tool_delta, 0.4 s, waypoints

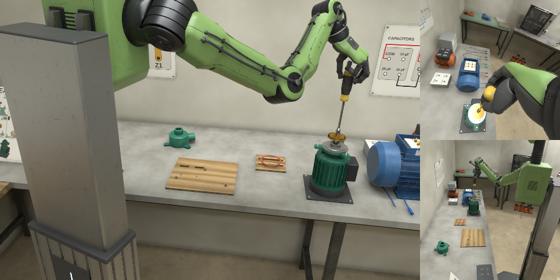R 444 348 1124, 4 96 28, 86 11 -49, 31, tips 14 23 124, 24 70 125, 6 70 124, -10 42 57. Base. Camera 767, 1 46 89, 100 -2 0

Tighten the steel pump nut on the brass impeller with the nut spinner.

R501498500505444416502t501499500i500501500m500502501r500498508 B500500500
